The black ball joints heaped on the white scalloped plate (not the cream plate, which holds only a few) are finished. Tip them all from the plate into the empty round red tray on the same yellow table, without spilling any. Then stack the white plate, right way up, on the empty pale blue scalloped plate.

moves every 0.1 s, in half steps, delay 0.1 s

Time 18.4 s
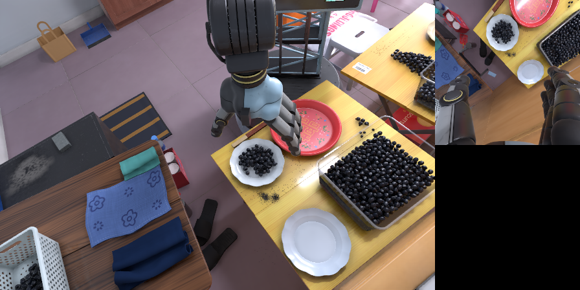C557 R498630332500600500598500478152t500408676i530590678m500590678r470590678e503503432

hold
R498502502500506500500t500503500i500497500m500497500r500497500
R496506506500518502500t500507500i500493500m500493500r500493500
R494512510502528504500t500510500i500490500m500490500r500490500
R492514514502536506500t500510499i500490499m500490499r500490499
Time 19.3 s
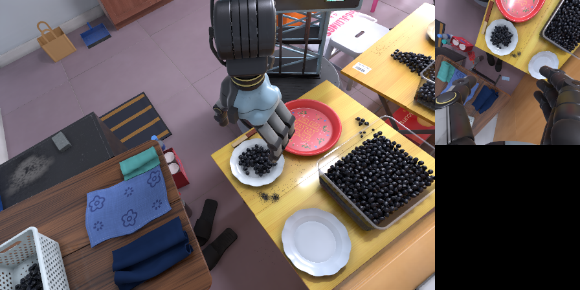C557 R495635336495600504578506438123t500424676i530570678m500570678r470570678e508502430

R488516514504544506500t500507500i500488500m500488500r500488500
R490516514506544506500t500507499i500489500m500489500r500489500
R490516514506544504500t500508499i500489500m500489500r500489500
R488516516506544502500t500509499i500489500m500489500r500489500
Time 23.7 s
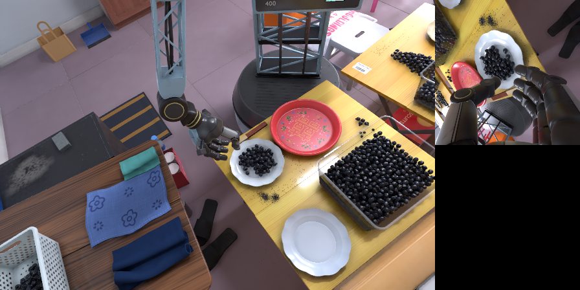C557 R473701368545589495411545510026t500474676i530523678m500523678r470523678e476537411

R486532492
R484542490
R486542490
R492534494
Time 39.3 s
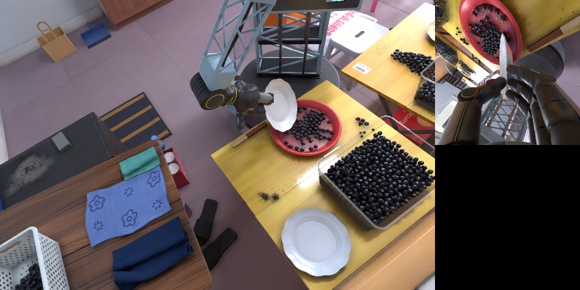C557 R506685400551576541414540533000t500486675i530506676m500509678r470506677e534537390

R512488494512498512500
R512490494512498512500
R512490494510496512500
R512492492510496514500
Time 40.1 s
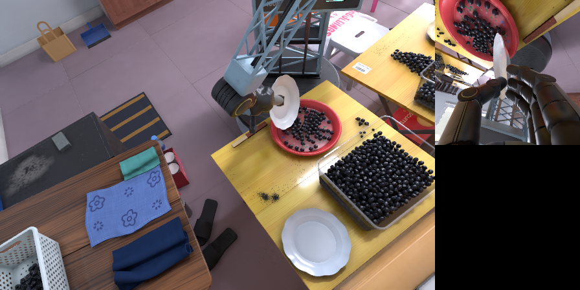C557 R510682398534577554407517534000t500487675i530506676m500509678r470506677e551538390

R512492492510496512500
R510494494510498510500e526508500
R506496496508498506500e510502500
R504498498
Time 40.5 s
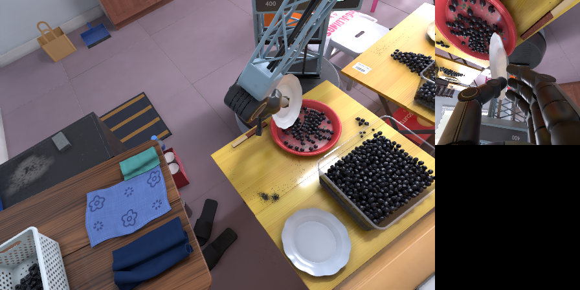C557 R513680396526575560406507533000t500487675i530506676m500508678r470506677e560540390

R502498500502500500500
hold
hold
R496496494496502492500
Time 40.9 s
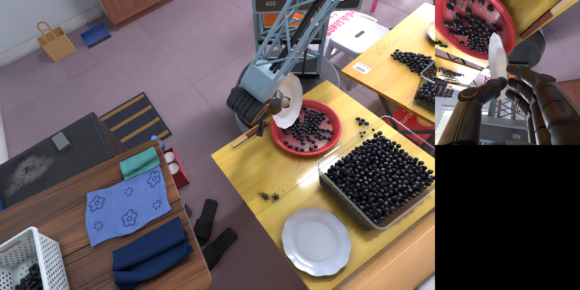C557 R513680396526575561406506533000t500487675i530506676m500508678r470506677e561540390

R492494488490502486500
R486494486486502480500
R486492484484504476500
R484492480482506474500
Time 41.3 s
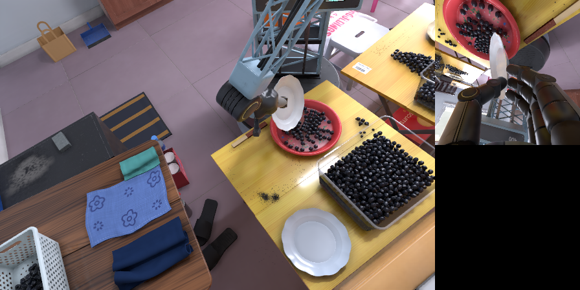C557 R511679394534576555407518533000t500487675i530506677m500509678r470506677e554537391

R484492480482504474500
R484492480480504474500
R484492480480506472500
R484492482482506472500
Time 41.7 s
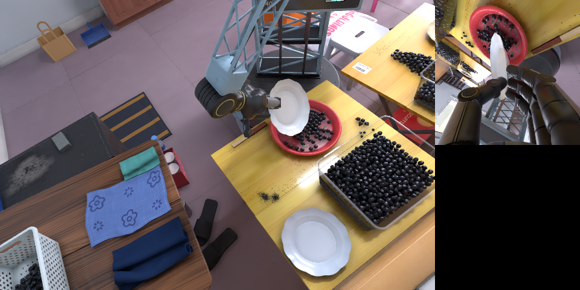C557 R508678389552575540415543531000t500487675i530506677m500509678r470506677e534534392

R484494482482504472500t500524487i500492497
R484494480480504472500
R482494480480506470500
R484494480482506470500
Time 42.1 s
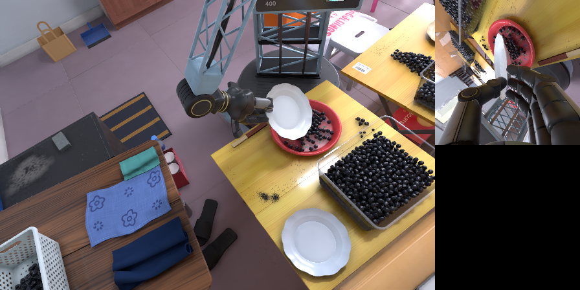C557 R505677385566569530424560526000t500487675i530506677m500509678r470506677e522534393

R484494480482504472500
R484494480482504472500
R484494480482504470500
R486496478484506470500e438534501
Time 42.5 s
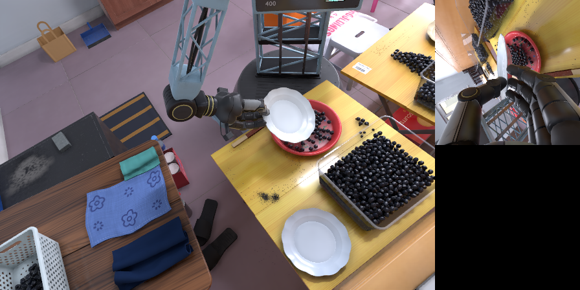C557 R502675379581556518441579516000t500487675i530507677m500509678r470506677e503540395

R488498472484506472500e446538499
R492502458486506478500
R493504442488508482500
R499506426490508486500
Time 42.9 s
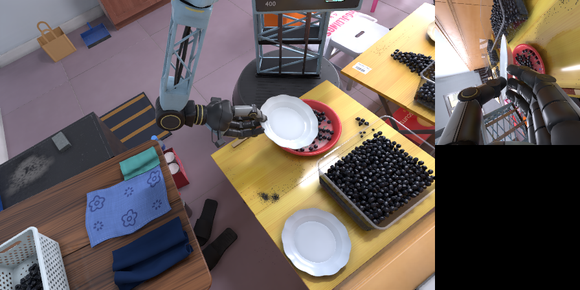C557 R500675370589544509455589509000t500486675i530507677m500509678r470506677e494548394

R501508414494510490500
R505510406494512492500
R507512404494512494500e496540482
R505512402496512494500e498542482
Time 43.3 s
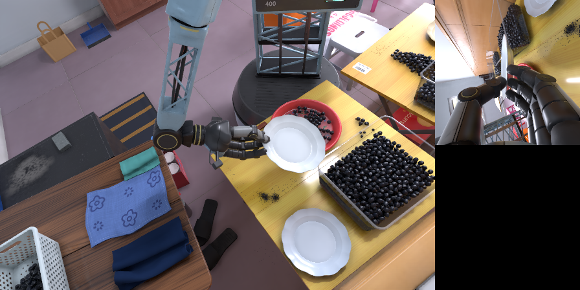C557 R500677350592540501460592507000t500486675i530507677m500509678r470506677e491557391

R507512402496512494500e496544484
R505512402494514494500e494544486
R507512402494514494500i500490496
R507512402496514494500
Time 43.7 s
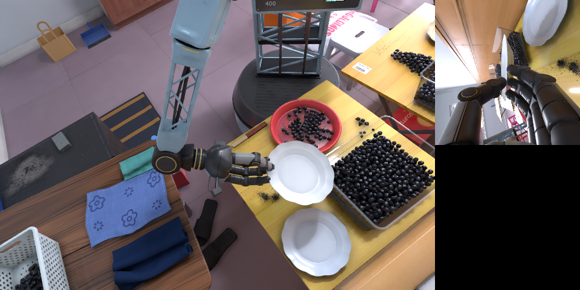C557 R501679331593537494464593507000t500486675i530507677m500509678r470506677e490564388

R507512402496514494500
R505512404494512496500
R505512410494512496500e498554488
R503508424496512494500e502548490
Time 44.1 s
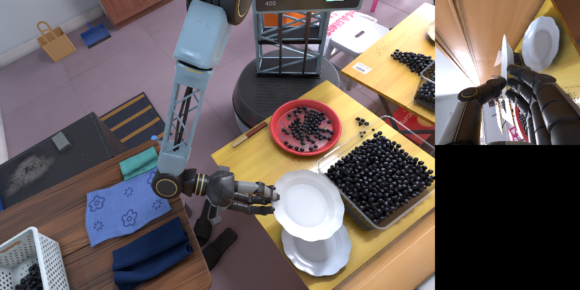C557 R503683307593533485467594507000t500486675i530507677m500509678r470506677e489579384

R505506440498510494500e500542492
R504504466e498520500
R502502488
hold
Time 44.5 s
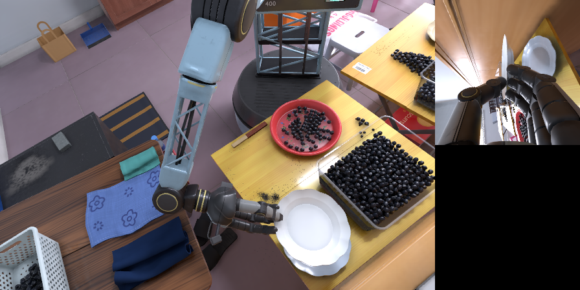C557 R503684299593531481470595507000t500486675i530507677m500509678r470506677e489585383

hold
R504508500498502498500
R506520498
R508532496
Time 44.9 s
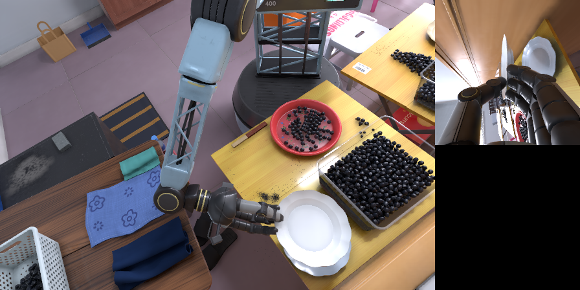C557 R504685299593531480470595507000t500486675i530507677m500509678r470506677e488585383

R512538494
R514540494
R514542494
R512542494
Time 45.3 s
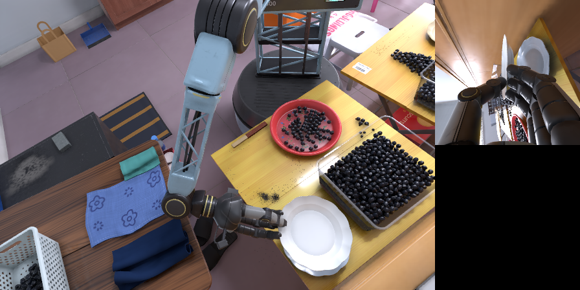C557 R506694297593531480470595507000t500486675i530507677m500509678r470506677e488592382

R512542494
R512542494
R512540494
R510536496500500502500
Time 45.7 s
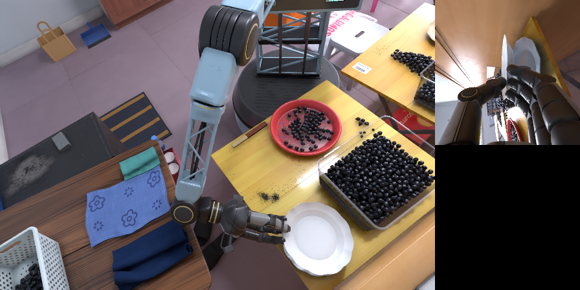C557 R509704296593531480470595507000t500486675i530507677m500509678r470506677e489604381

R508530498500500506500e516510494
R504524500502502510500e520500490
R502520500502502512500e516490492
R500516500502500514500
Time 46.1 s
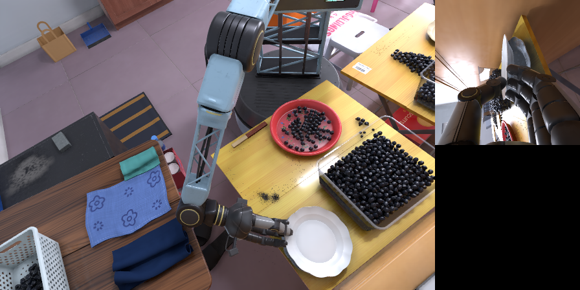C557 R510711295590538480463593508000t500486675i530507677m500509678r470506676e492604380

R502510500504500516500
R502508500504500520500
R500502500504500522500
R502500500506500524500
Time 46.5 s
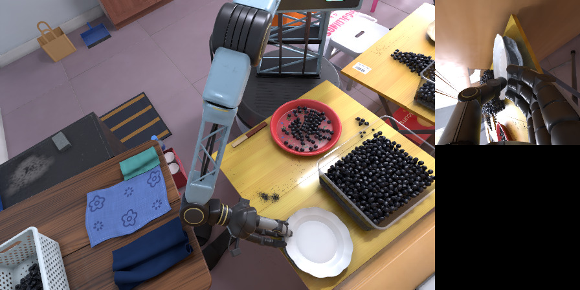C557 R510713295585549481452587510000t500487675i530506677m500509678r470506676e496600378

R504502500506500526500
R504502500506500526500
R502502500506500526500
R502500498506498526500
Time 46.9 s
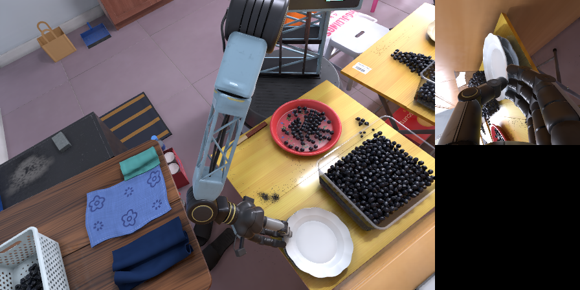C557 R510714295573566484435575515000t500488675i530506677m500509678r470506676e507588376

R502500500506498526500e560468491
R504502500504500526500t500522488i500489495m500486493
R504502500504500524500
R502500500504500520500
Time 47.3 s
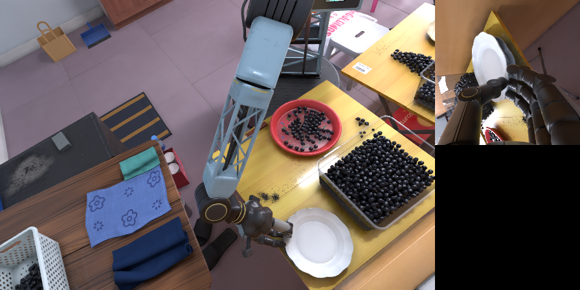C557 R511714295560579487423561517000t500488674i530506677m500509678r470506677e518582374

R502502498504500516500
R502502500
R502500500502500504500
hold
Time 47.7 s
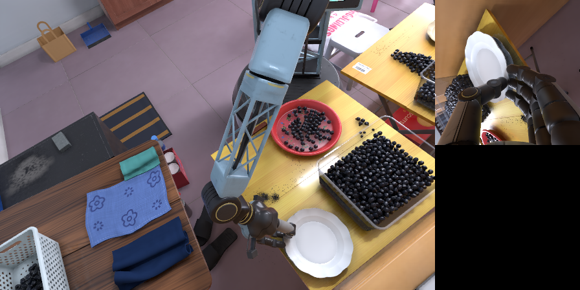C557 R511715295554583488419555518000t500488674i530506677m500509678r470507677e522580374

hold
R500502500500500502500t500516492i500492497m500489495r500490496
Rt500506498i500497499m500496499r500497499
Rt500499500i500501500m500501500r500501500
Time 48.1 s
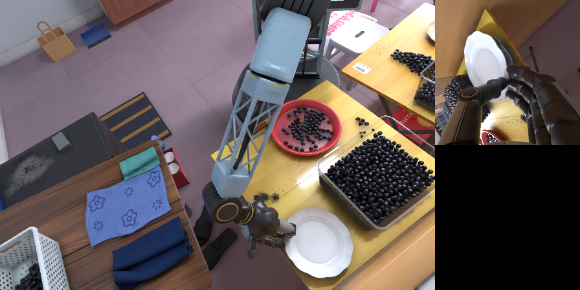C557 R511715295553584488418555518000t500488674i530506677m500509678r470507677e523580374

hold
Rm500500499r500500499
Rt500499499i500501499m500500499r500500499
Rt500497499i500503499m500502499r500502499
Rt500491500i500510500m500508499r500509500
R500498500t500487501i500514501m500513499r500515500
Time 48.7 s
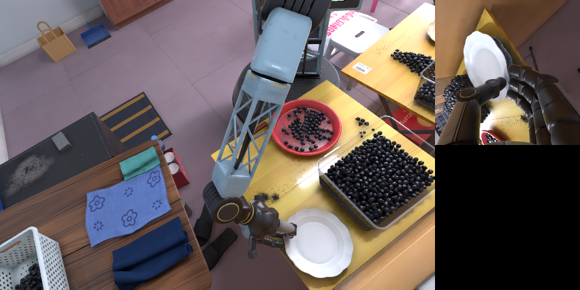C557 R511715295553584488418554518004t500485674i530510676m500513678r470511677e523580374

Rm500514499r500513501
Rt500494501i500507501m500509500r500507501
Rt500499501m500502501
Rt500500501m500498501
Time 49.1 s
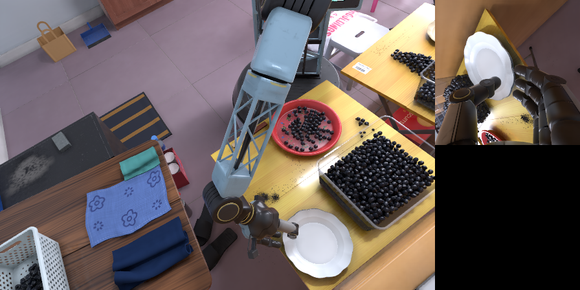C557 R511715295553584488418554518028t500474676i530523678m500526678r470524678e523580374

hold
R500498500m500498500
hold
R498496502
hold
R496498500
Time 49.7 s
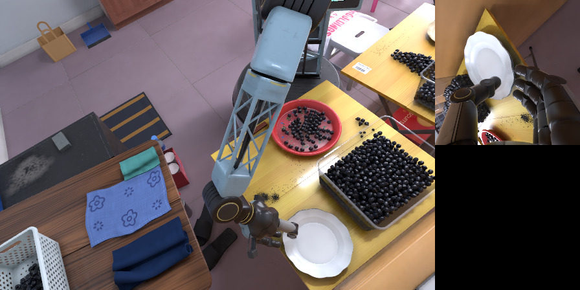C557 R511714295553584488418554518026t500474676i530523678m500524678r470524678e523579374

R494498500
R492498502
R490498502
R488498502
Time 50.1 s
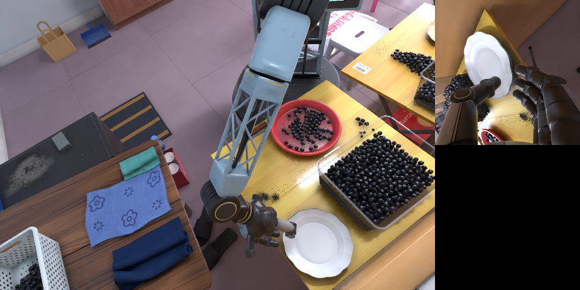C557 R509714296553584488418554518026t500474676i530523678m500524678r470524678e523579374

R484494504
R480490506
R476480506
R474466504
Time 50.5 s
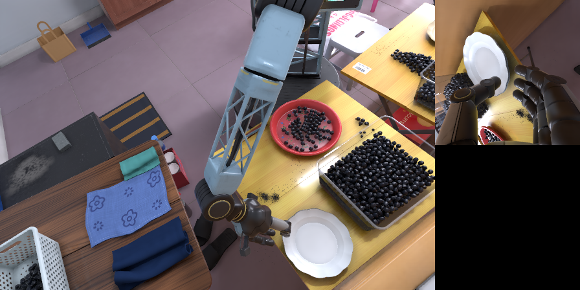C557 R505713297553584488418554518026t500474676i530523678m500524678r470524678e521579375

R472446504500500496500
R470432506500500494500e482464512
R468420506498500492500e482458514
R472414506498498492500e480456516
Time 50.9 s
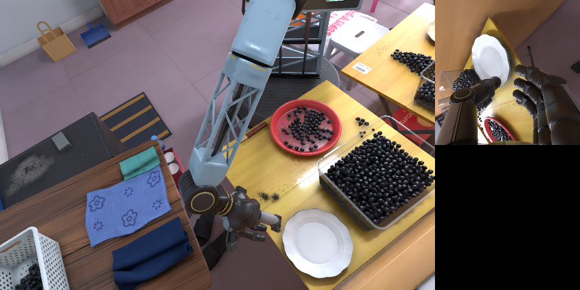C557 R499700298555582488419557518026t500474676i530523678m500524678r470524678e517572377

R474414506500498492500e480458518
R476422504500500492500e480462518
R482442504500500492500e480474514
R488460502498500492500e482486508
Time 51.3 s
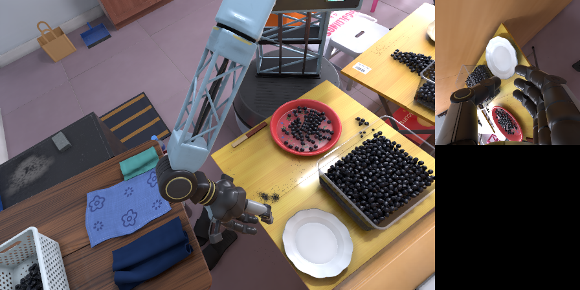C557 R494682299560579487423561517026t500474676i530523678m500524678r470524678e513562381

R494482500500500494500
R498494500
hold
hold
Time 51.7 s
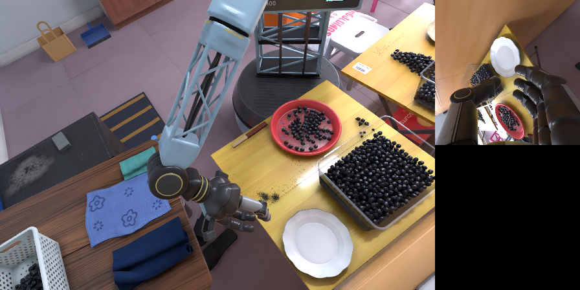C557 R493679299562577487425564517026t500474676i530523678m500524678r470524678e511560382

hold
hold
hold
hold
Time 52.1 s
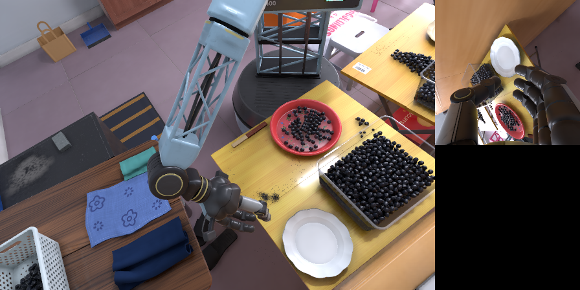C557 R493679299562577487425564517026t500474676i530523678m500524678r470524678e511560382

hold
hold
hold
hold
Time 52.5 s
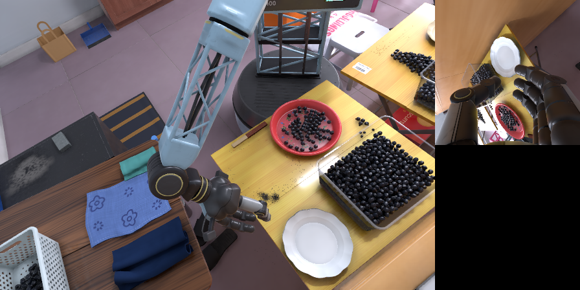C557 R493679299562577487425564517026t500474676i530523678m500524678r470524678e511560382

done
